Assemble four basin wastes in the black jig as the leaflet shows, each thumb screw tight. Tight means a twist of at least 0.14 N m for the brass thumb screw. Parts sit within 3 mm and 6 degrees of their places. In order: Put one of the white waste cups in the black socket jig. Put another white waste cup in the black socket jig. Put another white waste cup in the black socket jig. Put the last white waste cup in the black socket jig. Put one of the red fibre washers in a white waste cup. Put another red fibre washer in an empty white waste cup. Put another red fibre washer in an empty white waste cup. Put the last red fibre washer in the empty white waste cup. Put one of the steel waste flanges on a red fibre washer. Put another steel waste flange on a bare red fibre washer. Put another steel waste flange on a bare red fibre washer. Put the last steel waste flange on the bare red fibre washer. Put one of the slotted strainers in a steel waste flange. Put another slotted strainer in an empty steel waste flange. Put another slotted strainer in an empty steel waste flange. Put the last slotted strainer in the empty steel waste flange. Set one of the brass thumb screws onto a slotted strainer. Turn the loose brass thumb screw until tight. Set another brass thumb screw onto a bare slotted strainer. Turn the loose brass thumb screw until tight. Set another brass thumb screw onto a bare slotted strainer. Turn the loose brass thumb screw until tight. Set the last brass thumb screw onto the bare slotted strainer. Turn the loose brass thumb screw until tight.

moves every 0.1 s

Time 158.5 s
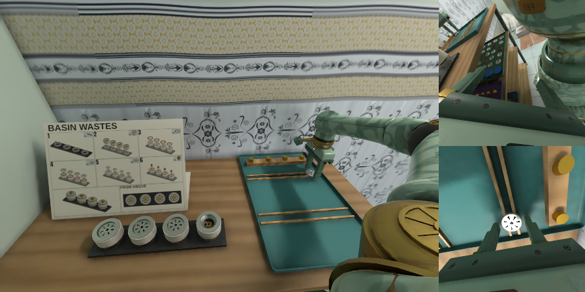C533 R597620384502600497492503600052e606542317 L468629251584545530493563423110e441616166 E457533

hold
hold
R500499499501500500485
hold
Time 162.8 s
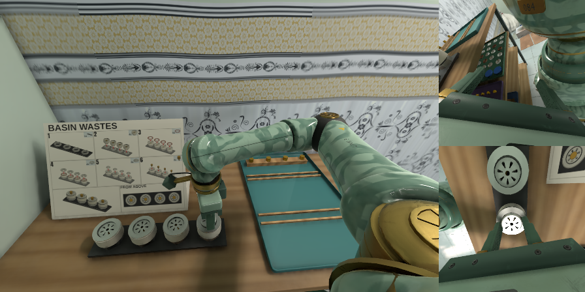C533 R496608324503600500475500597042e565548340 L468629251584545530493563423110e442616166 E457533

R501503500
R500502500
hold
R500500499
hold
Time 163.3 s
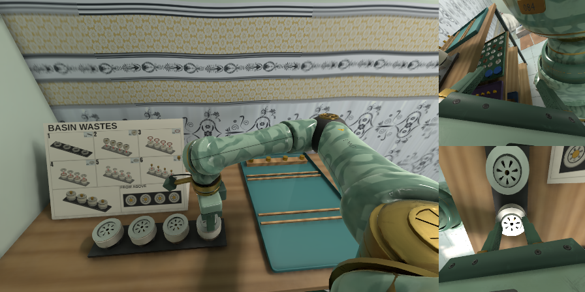C533 R496608324503600500475500597042e565549340 L468629251584545530493563423110e442616166 E457533

hold
R500499500500500500510
hold
R501498500
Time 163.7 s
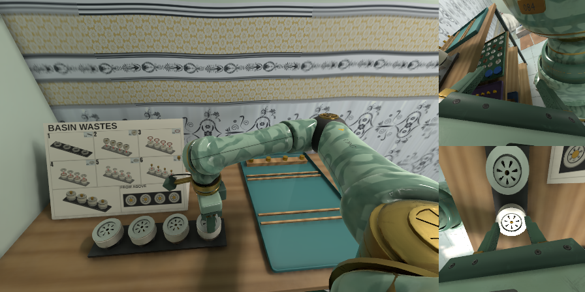C533 R496608324503600500475501597052e565548340 L468629251584545530493563423110e442616166 E457533

R503489504500504500500
R507480512500511500500
R514484527500522500500
R521493540500531500500
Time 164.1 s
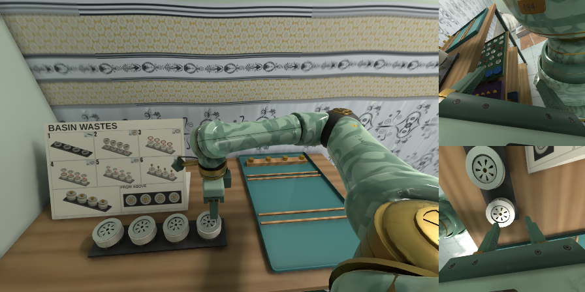C533 R499603330502600500493500600052e570545339 L468629251584545530493563423110e442616166 E457533

R525498547500535500500
R526499548500535500477
R526499548501535500500
R526499548501535500500
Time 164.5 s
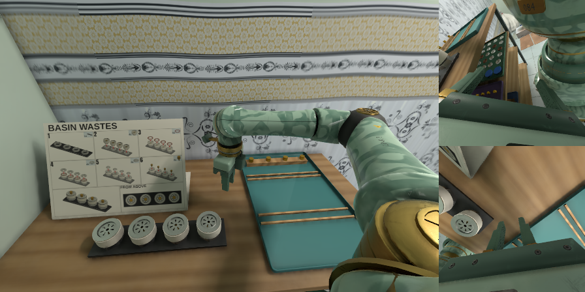C533 R512602353502600499550500586029e580544335 L468629251584545530493563423110e442616166 E457533

R525500548501536500500
R525500548501536500500
R525501547501535500500
R525501548501535500500
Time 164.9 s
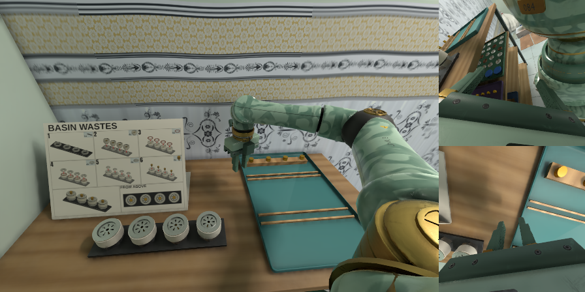C533 R523603374502600499588499548029e583543334 L468629251584545530493563423110e442616166 E457533

R525502548500536499500
R525503548500536499500
R524506547501535499500e484498506
R523509544502533500500
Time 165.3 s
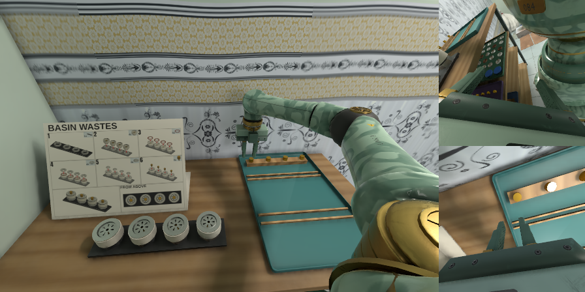C533 R535604394502600498600498496029e577543337 L468629251584545530493563423110e441616166 E457533

R517512534502526500500
R511514521501517499500
R505509510501509499500
hold
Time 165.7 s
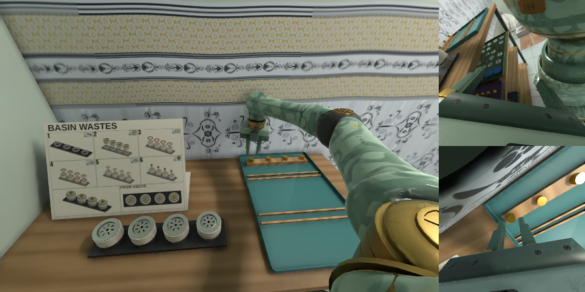C533 R539609402502600499596498473029e571545339 L468629251584545530493563423110e442616166 E457533

R499500500
hold
R499502499
R499509499
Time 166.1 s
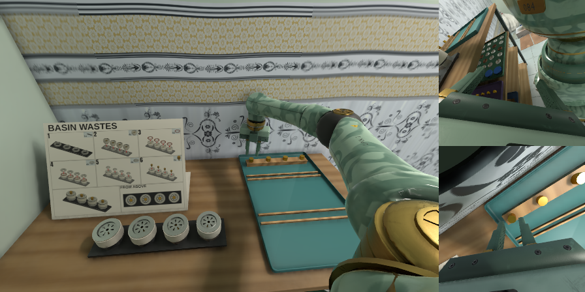C533 R539610402502600499596498474029e571545339 L468629251584545530493563423110e442616166 E457533

R499517499
R499518500
R501513500
R501506499
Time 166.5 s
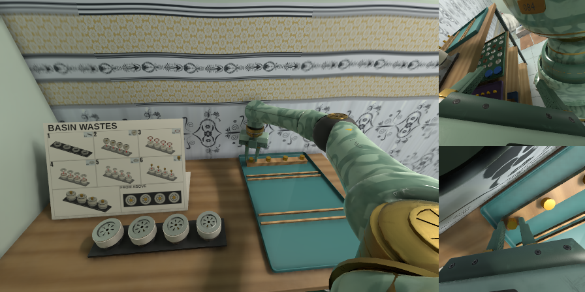C533 R539616402502600499596497474029e570548339 L468629251584545530493563423110e442616166 E457533

hold
R500500500
hold
R500499500500500500483
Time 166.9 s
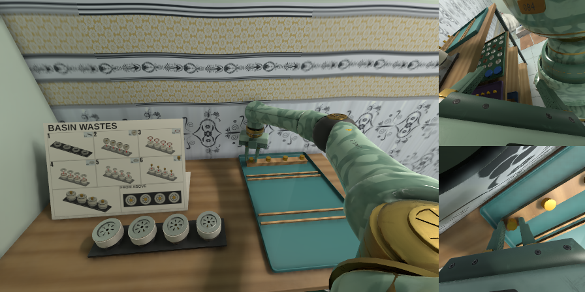C533 R539617402502600499596497474027e570548339 L468629251584545530493563423110e442616166 E457533

R500499499
hold
hold
R500499500500500500492
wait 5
R499499499
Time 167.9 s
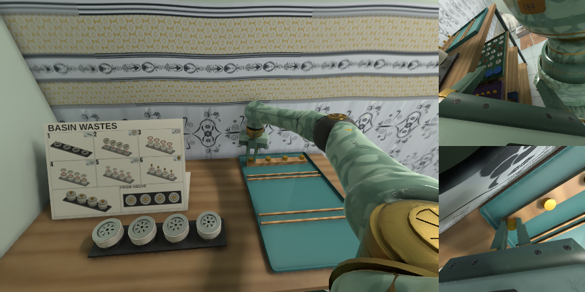C533 R539617402503600499596497474019e569548339 L468629251584545530493563423110e441616166 E457533

hold
hold
hold
R500488499
R498475498500496500500
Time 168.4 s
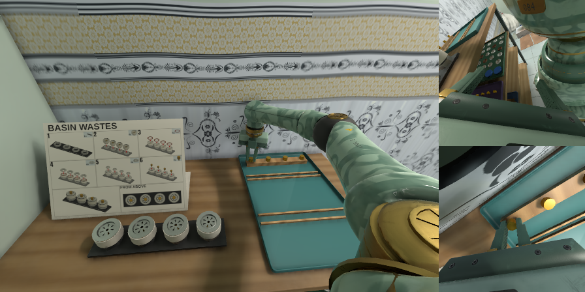C533 R539615402503600499596497474019e570547339 L468629251584545530493563423110e441616166 E457533

R489467489500478500500
R480466479500459500500
R472474472499448500500
R468484467499445500500
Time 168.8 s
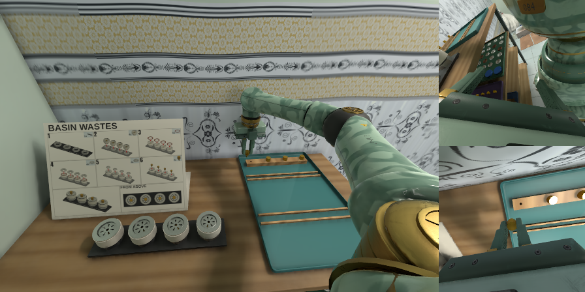C533 R530602395502600500597498526019e574544338 L468629251584545530493563423110e441616166 E457533

R465492466499444500500e501497499
R465496465499443500500
R465498465500443500500
R466499465500444500500
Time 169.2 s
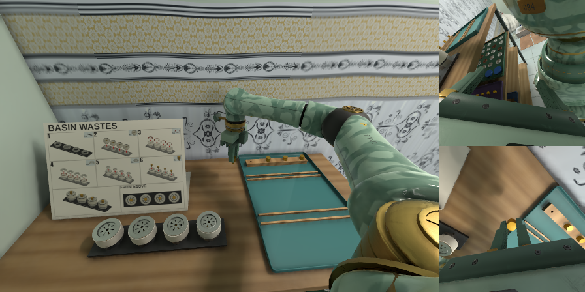C533 R515600380502600500544499590019e573544338 L468629251584545529493563423110e442616166 E457533

R465499465499444500500
R465499465499444500500
R465500466500444500500
R465500466500444500500
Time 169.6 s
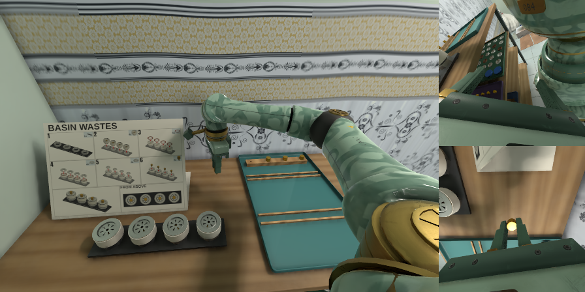C533 R499600365502600500461501592019e566546340 L468629251584545530493563423110e442616166 E457533

R465499466500444500500
R464499467500444500500
R463499468500445500500
R463500469500445500500
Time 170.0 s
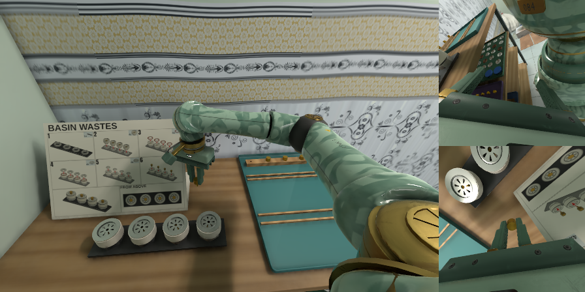C533 R485600353503600501409502541019e554550342 L468629251584545530493563423110e441616166 E457533

R462500470500444501500
R461499472499444501500
R460499473500445500500
R460500473500445500500
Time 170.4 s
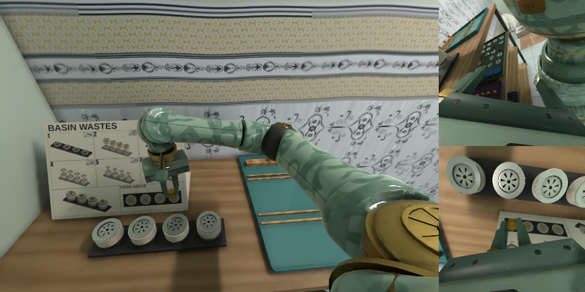C533 R466600339503600501414503449019e536555340 L468629251584545529493563423110e441616166 E457533

R459500474500444501500
R458499476500444501500
R458499477500444501500
R458499477500444501500
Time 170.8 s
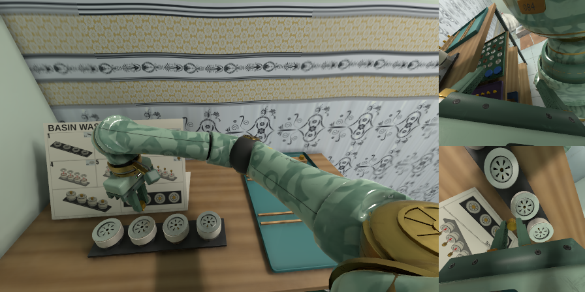C533 R449600330503600501472502404019e516560333 L468629251584545529493563423110e442616166 E457533

R458500477500445501500
R460500478501447501500
R469504483501457501500
R480508489501470501500
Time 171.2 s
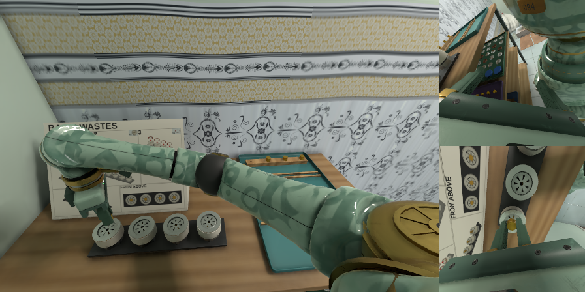C533 R430600320503600501556500417019e499564321 L468629251584545530493563423110e442616166 E457533

R491506496500485501500
R498502499
R500499500500500500500
hold
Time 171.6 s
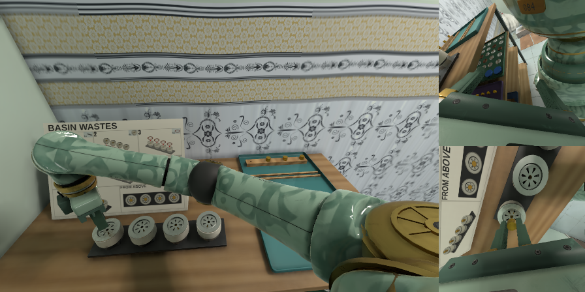C533 R428602318502600502566500425019e497565318 L468629251584545530493563423110e442616166 E457533

hold
R501500500
R501501500501500500500
R501503500
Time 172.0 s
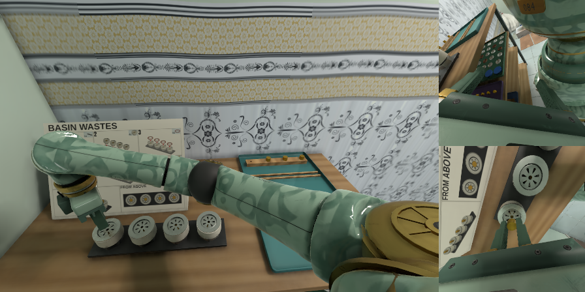C533 R428602319503600502566500425019e497565318 L468629251584545530493563423110e442616166 E457533

R501504500
R501504500
R500505500
R500505500
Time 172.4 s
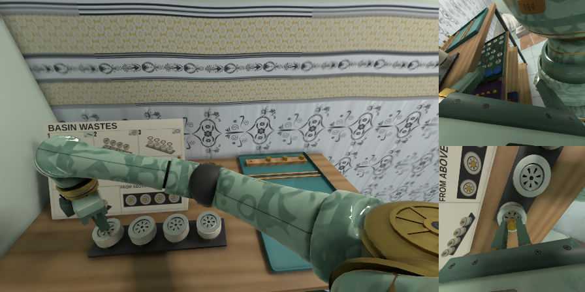C533 R428605319503600502566500425019e497567318 L468629251584545530493563423110e442616166 E457533

R500505499
R501505499
R501504500
R500502500
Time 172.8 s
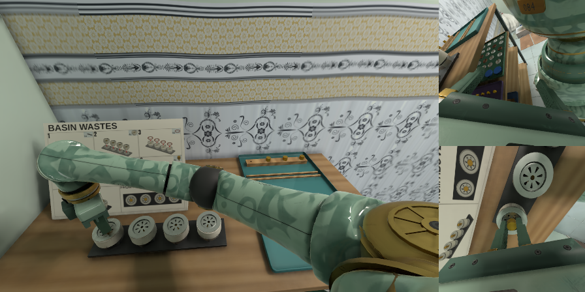C533 R428607319503600503566500425019e497568317 L468629251584545530493563423110e442616166 E457533

R500501500
hold
hold
R500501500500525500500e499499499
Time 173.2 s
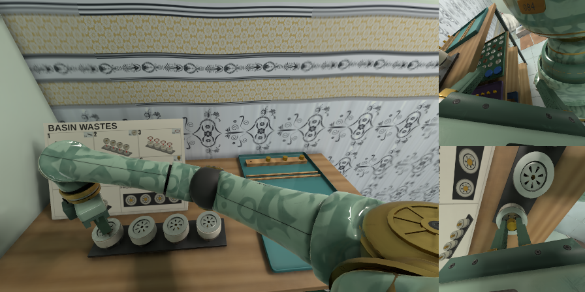C533 R428607319502600502563500422019e497569317 L468629251584545530493563423110e442616166 E457533

R500501500500549500500
R500501499500558500500
R500501500500559500500
R500501500500559500500
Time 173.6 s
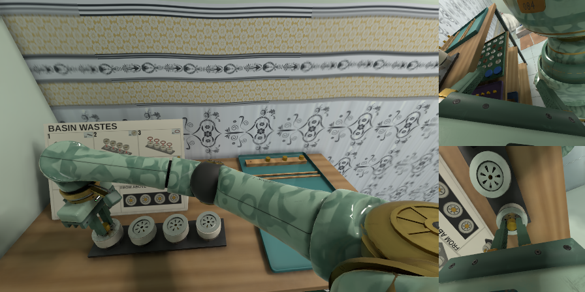C533 R428608319502600501481502402019e498566319 L468629251584545530493563423110e441616166 E457533

R500501500500559500500
R500501500500559500500
R500501500500559500500
R500501500500559500500
